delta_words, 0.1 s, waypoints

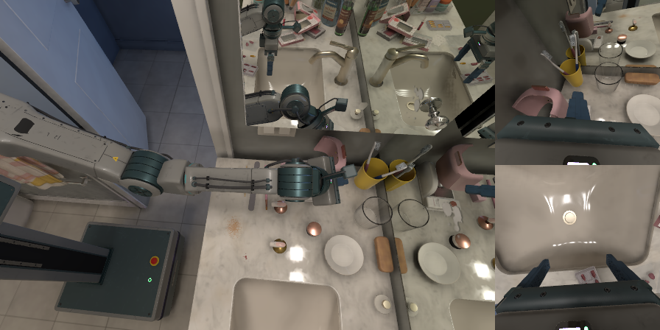R -21 686 -209, 0 100 0, -9 0 -100, 110. L 232 592 251, 72 64 27, 9 31 -95, 0. Camera 755, -3 89 45, 100 3 0

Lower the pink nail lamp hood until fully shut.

R away 1 L right 38 up 10 away 36 tipaway 9 cw 5 tipleft 2
